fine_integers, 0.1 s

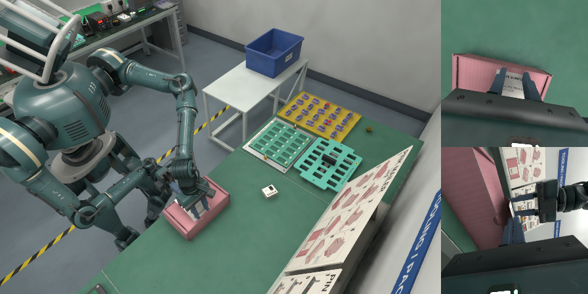R 441 4 887, 96 -29 4, -3 2 100, 0. L 544 -30 889, 23 -7 -97, -30 -95 0, 35. Base. Camera 864 -404 1755, -34 58 -74, 89 45 -6
44124,410,88658,12997,9674,9958,0,54356,-2951,88912,30518,-4681,3653,3455,0,0,0

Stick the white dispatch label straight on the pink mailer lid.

44126,413,88682,12996,9676,9955,0,54366,-2966,87858,30498,-4681,3694,3455,2,-4,0
